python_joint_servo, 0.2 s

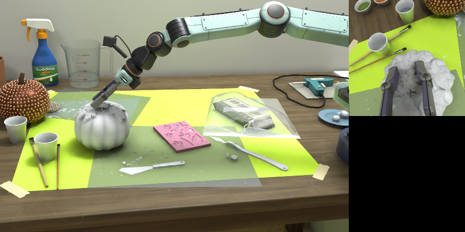R joints -66 79 47 37 28 14 134, 143 673 124, 9 71 -70, 99 -13 0, 26. Camera -821 682 524, 89 -18 -42, -18 -98 4
arm.servo_j([-1.150, 1.376, 0.820, 0.637, 0.487, 0.253, 2.336])
arm.gripper.move(0.026)

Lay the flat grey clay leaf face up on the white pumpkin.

arm.gripper.move(0.039)
